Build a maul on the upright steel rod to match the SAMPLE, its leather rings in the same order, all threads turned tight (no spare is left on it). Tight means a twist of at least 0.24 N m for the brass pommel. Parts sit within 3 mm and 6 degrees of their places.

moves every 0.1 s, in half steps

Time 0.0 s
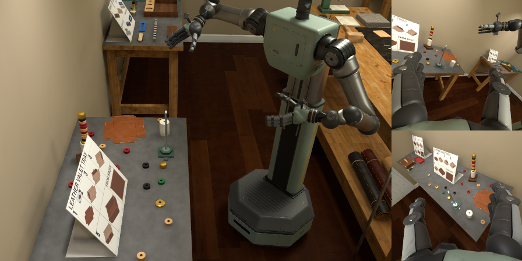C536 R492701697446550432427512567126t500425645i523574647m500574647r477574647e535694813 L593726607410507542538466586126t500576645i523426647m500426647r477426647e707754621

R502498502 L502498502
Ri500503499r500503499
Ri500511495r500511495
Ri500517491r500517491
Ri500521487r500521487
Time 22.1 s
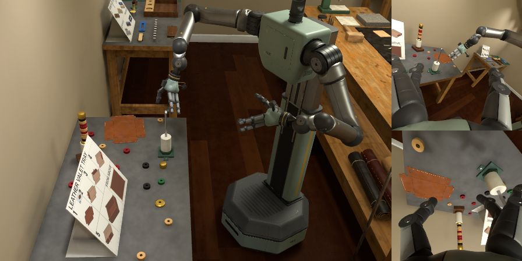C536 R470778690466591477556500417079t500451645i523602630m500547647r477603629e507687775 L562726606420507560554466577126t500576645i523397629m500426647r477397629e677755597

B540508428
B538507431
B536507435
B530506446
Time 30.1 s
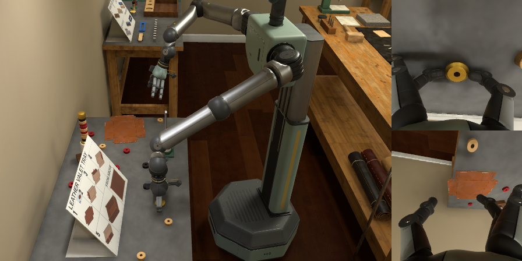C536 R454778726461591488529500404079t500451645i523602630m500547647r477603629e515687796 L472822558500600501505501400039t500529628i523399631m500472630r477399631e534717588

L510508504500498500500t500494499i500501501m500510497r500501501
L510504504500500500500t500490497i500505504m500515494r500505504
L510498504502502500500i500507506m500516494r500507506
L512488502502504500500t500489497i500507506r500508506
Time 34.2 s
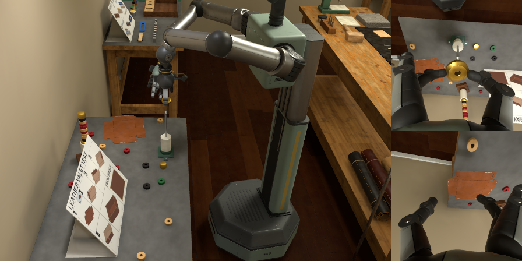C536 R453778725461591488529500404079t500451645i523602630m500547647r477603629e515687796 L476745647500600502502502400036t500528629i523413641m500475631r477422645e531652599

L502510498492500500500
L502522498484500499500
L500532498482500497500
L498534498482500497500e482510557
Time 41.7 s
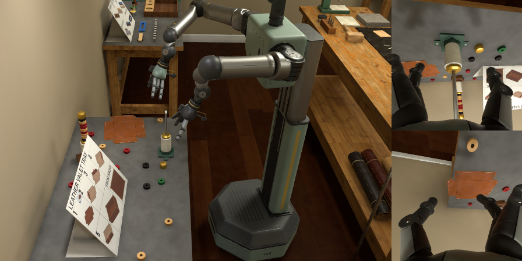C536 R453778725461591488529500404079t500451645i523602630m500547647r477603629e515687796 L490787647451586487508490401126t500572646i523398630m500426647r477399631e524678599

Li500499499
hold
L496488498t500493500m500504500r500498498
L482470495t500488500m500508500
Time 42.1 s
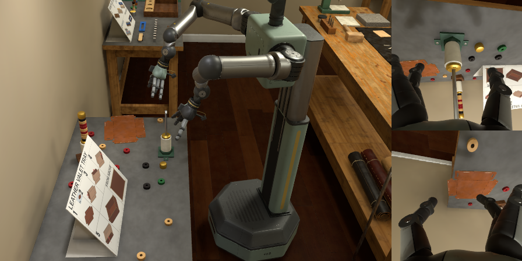C536 R453778726461591488529500404079t500451645i523602630m500547647r477603629e515687796 L489785647451586487508490401125t500571645i523397629m500428647r477399631e524677599

L464450491502498502500t500488500m500510500
L450432490t500491499m500510500
L441424486504496502500t500493500m500510500e517452479
L437422482504496502500t500494500m500511500
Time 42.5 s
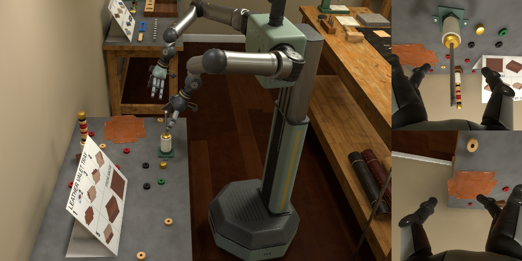C536 R453778725461591488529500404079t500451645i523602630m500547647r477603629e515687796 L477770644450586488510492401100t500560645i523397629m500441647r477400631e527668595

L435432474504496502500t500495500m500511500
L427442465504496502500t500494500m500511500
L428468451502496502500t500494500m500511500
L432496441502498502500t500493500m500512500e507510478
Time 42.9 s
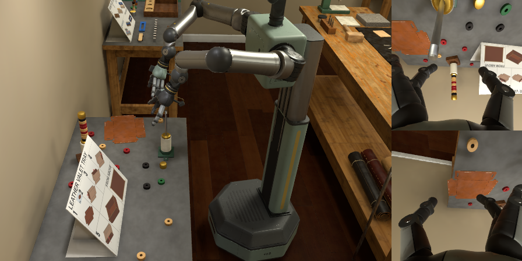C536 R453778726461591488529500404079t500451645i523602630m500547647r477603629e515687796 L461761636450586488513494401081t500554645i523397629m500455647r477400631e530664589

L446530442504498502500t500492500m500512500e503524480
L466562449504496504500t500492499m500505500
L486586458504496504500t500491499m500505500
L501594468t500491500
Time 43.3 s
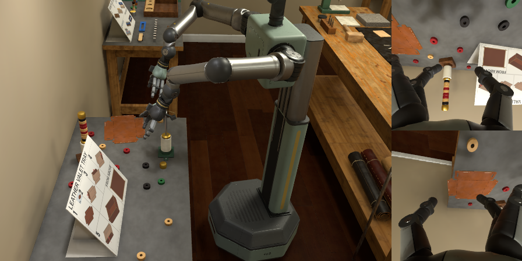C536 R453778725461591488529500404079t500451645i523602630m500547647r477603629e515687796 L453775626449585489516497401064t500545645i523397629m500463647r477400631e530672585

L509598476502498502500t500491500e496562494
L513598479504496504500t500499500i500501501m500505499r500498498e500574488
L513596481504496504500t500494499i500504503m500513497r500501500e506580488
L515600481t500498500i500500501m500499500r500498498e506580494
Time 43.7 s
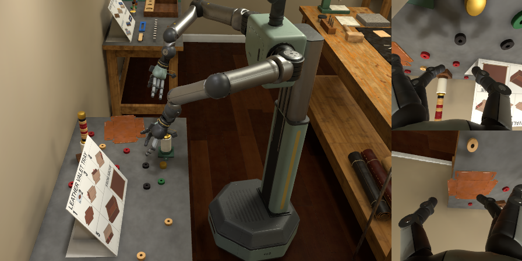C536 R453777725461591488529500404079t500451645i523602630m500547647r477603629e515687796 L455797621448585489518499402049t500539645i523400631m500472645r477402633e530687582

L512586488502498502500t500497500i500499499r500496496e504568502
L508564494r500496496e506558502
L504536498r500496496e508542498
Lm500499500
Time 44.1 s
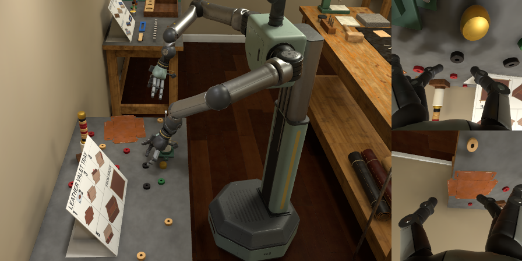C536 R453778725461591488529500404079t500451645i523602630m500547647r477603629e515687796 L456810620448584490519500402054t500537645i523398629m500465646r477402633e532700582

L502500500r500496496
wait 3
Lr500496496
L502498500
hold
hold
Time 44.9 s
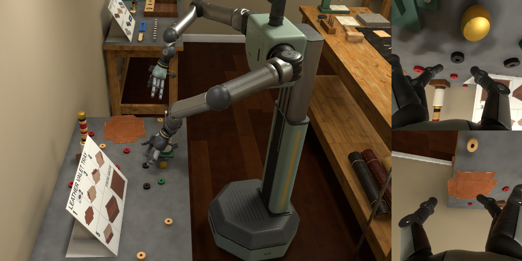C536 R453778725461591488529500404079t500451645i523602630m500547647r477603629e515687796 L456810620447584490519500402054t500537645i523398629m500465646r477402634e532700582

L502498500r500496496
hold
L502500500t500498500m500502500r500495496
L498506498t500495500m500505500
L494516498
L490528496t500495500m500505500
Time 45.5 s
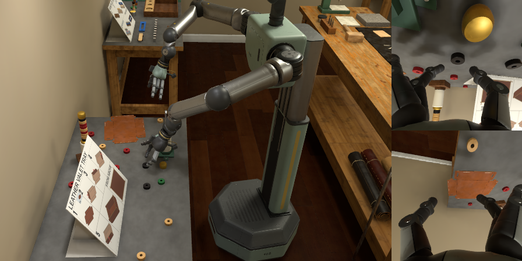C536 R453778725461591488529500404079t500451645i523602630m500547647r477603629e515687796 L455812620448584490519500402048t500534645i523398629m500468647r477399631e532702583

L488534498t500495500m500505500
L494528498t500495500m500505500
L498516498t500495500m500505500
L502506500t500495500m500505500
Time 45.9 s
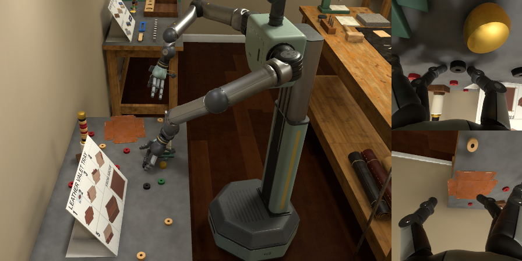C536 R453778725461591488529500404079t500451645i523602630m500547647r477603629e515687796 L452817620447584490519500402037t500529645i523398629m500474646r477398630e531706586

L504502498500498500500t500495500m500504500
Lt500495500m500505500
L502502498500496498500t500495500m500505500
Lt500495500m500505500
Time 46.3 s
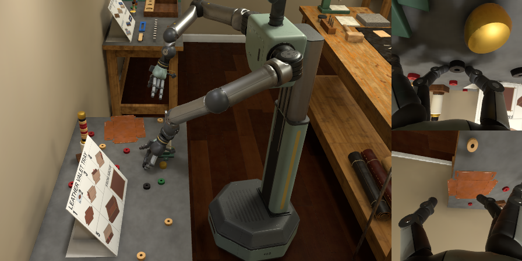C536 R453778725461591488529500404079t500451645i523602630m500547647r477603629e515687796 L453817620448585489521500402030t500526645i523398629m500478647r477398630e531706586

L502498500500498500500t500497499m500504499
L504478500500500500500t500491497i500504503m500512496r500501501
L502450500502504500500t500486495i500506505m500521492r500505504e498466488
L502416498t500492497i500506505m500513495r500508507
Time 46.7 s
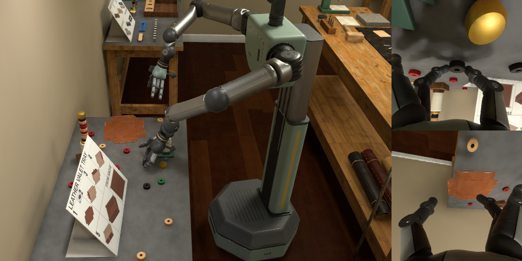C536 R453778725461591488529500404079t500451645i523602630m500547647r477603629e515687796 L452813620448585489520500402027t500524645i523401632m500479646r477400632e531703585

L504398498500504500500t500494498i500506505m500510497
L502392500t500493498i500506505m500511497r500506505
L502390502t500491497i500507505m500513495r500507505e505438486
L504388504t500489497i500507504m500516495r500504503e504434488
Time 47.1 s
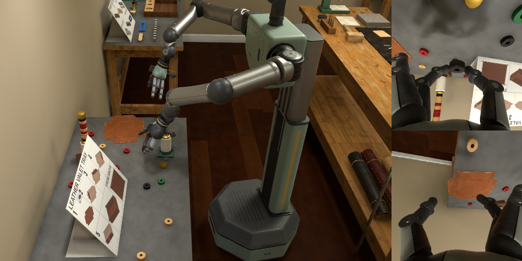C536 R453777725461591488529500404079t500451645i523602630m500547647r477603629e515686796 L453789620447585490518500402027t500524645i523408637m500479646r477408638e533689578

L510392510t500488496i500507504m500518493r500503502e506440492
L519394517500498500500t500486495i500507504m500520492e506438498
L527396529t500485495i500507504m500522491
L538406543i500507504
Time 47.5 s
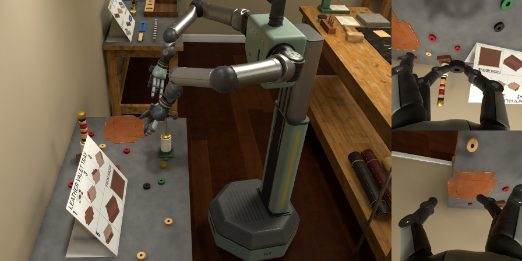C536 R453778725461591488529500404079t500451645i523602630m500547647r477603629e515687796 L456767624447584490519500402026t500523644i523416642m500479646r477412640e535675576

L546418552r500501500
L552428560i500503501
L556436564r500502501e489452536
L554448562i500501500r500505502e490438548
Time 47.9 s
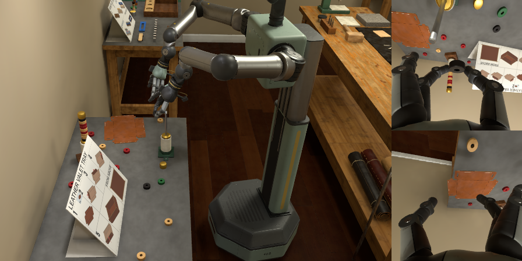C536 R453778725461591488529500404079t500451645i523602630m500547647r477603629e515687796 L467751637447584490519500402026t500523644i523422645m500479646r477413641e534665581

L550458556e494430554
L542476544t500488496i500501500m500519493r500505502e496442550
L531496531t500493498i500501501m500512496r500506503e493474534
L519508515t500495499m500509497e491500520
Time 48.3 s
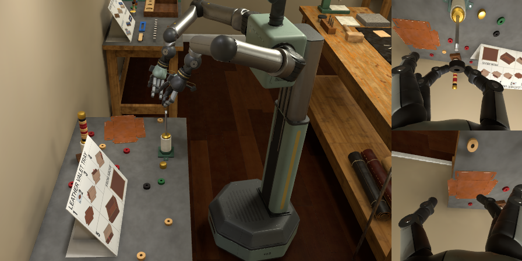C536 R454777726461591488529499404079t500451645i523602630m500547647r477603629e515687796 L476746647448585490519500402026t500523644i523422645m500479646r477419644e533653591

L506512502e494508504
L502512496m500510497
L502508498
L504504500
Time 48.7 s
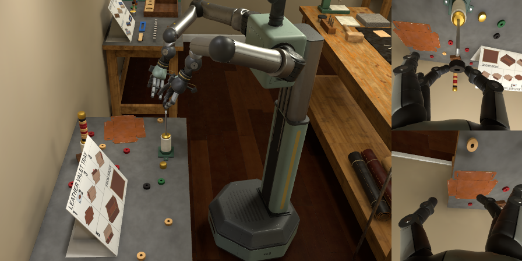C536 R453778725461591488529500404079t500451645i523602630m500547647r477603629e515687796 L477748647448585490519500402027t500524645i523423646m500479646r477423646e532654592

L504502500
hold
hold
hold
L502512498
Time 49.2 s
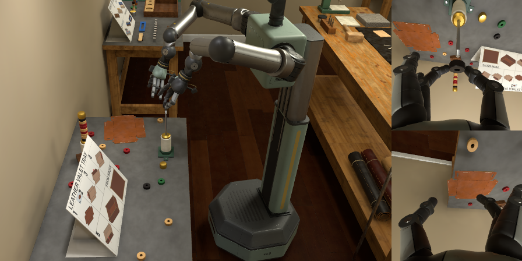C536 R453778726461591488529500404079t500451645i523602630m500547647r477603629e515687796 L477749647448585490519500402027t500524645i523423646m500479646r477423646e532655592

L500524498
L500522498
L502514498
L504510500
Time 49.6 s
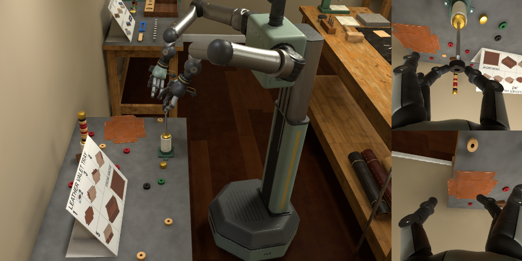C536 R453778726461591488529500404079t500451645i523602630m500547647r477603629e515687796 L476753647448585490519500402027t500524645i523423646m500479646r477423646e531658592

L504508500
L502506498
L502506498
hold
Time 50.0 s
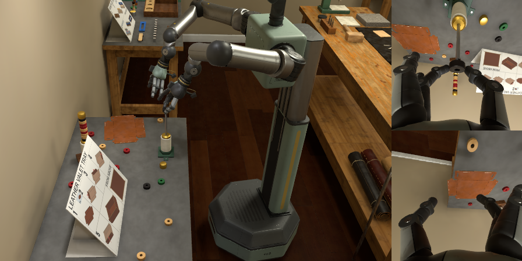C536 R453778726461591488529500404079t500451645i523602630m500547647r477603629e515687796 L476755647448585490519500402027t500524645i523423646m500479646r477423646e530659592

hold
hold
L504518498
L504540498
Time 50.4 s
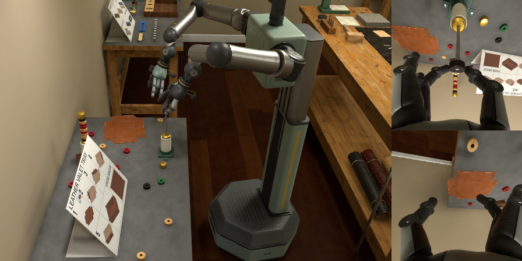C536 R453778726461591488529500404079t500451645i523602630m500547647r477603629e515687796 L476758647448585490519500402027t500524645i523423646m500479646r477423646e530660592

L502560500e484536511
L502572498t500492498i500500499m500510497
L504576500m500511497r500499500
L506580500t500490497m500514496
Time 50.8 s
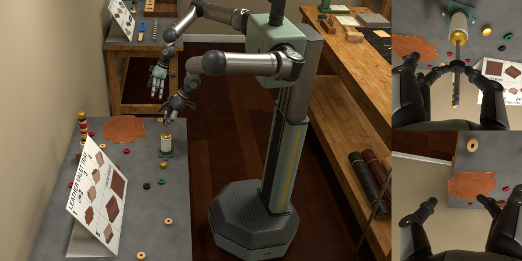C536 R453778725461591488529500404079t500451645i523602630m500547647r477603629e515687796 L476774647448585490519500402027t500524645i523423645m500479646r477422645e526670594

L504580498t500492498i500499500m500511497
L504574498t500490497m500514495e488550512
L504554500t500488496m500516494r500499499
L504528500t500487496m500519493
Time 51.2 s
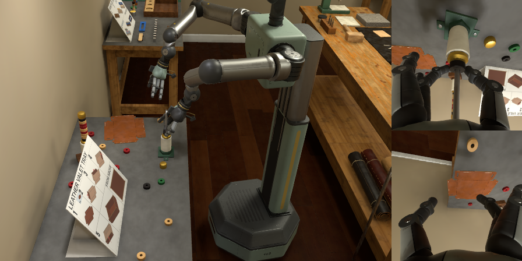C536 R453778726461591488529500404079t500451645i523602630m500547647r477603629e515687796 L476789647448585490519500402026t500523645i523422645m500480646r477422645e524680597

L504510498t500489496m500516494r500500499
L504502498t500493498i500501500m500510497r500501500
Lt500491497m500512496
Lt500489497m500514496
Lt500491497i500499500m500512496
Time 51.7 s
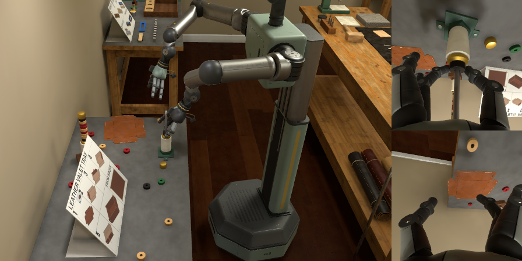C536 R453778726461591488529500404079t500451645i523602630m500547647r477603629e515687796 L476789647448585490519500402026t500524645i523423645m500480646r477422645e524681597

Lt500497499m500504499
L504500500500498500500t500501500i500500501m500499500
L504500500500496500500i500501500
L508500500t500501500m500499500
L524496503t500501500m500499500
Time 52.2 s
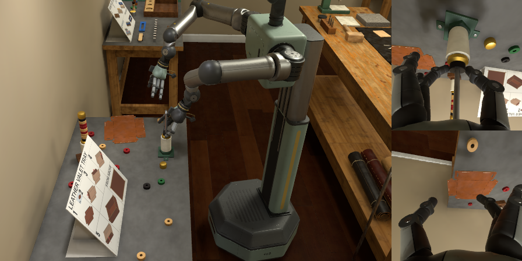C536 R453778725461591488529500404079t500451645i523602630m500547647r477603629e515687796 L476789647448585489521500402030t500526645i523424646m500478646r477422645e524682597

L544490504500502500500t500503500m500497500
L566486501t500507500i500491496m500493500r500492496
L578490489t500510500i500486493m500490500r500486492e504492492
L572504457i500486492m500490500r500486492e511496470
